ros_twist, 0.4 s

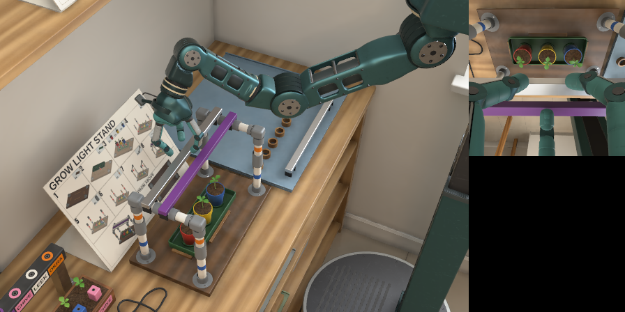R 551 324 298, -14 1 -99, -47 -88 6, 50, tips 0 -33 152, 29 17 153, -29 17 153. Base. Camera -54 1199 1327, 32 -62 -71, -89 -46 0

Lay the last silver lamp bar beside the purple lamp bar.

twist: {linear: {x: 0.000, y: 0.001, z: 0.057}, angular: {x: 0.00, y: 0.00, z: 0.00}}
gripper: {position: 0.050}
thumb: {thumb_x: 0.000, thumb_y: 0.000, thumb_z: 0.000}
index: {index_x: 0.000, index_y: 0.000, index_z: 0.000}
middle: {middle_x: 0.000, middle_y: 0.000, middle_z: 0.000}
cmd_vel: {linear: {x: 0.000, y: 0.000}, angular: {z: 0.000}}
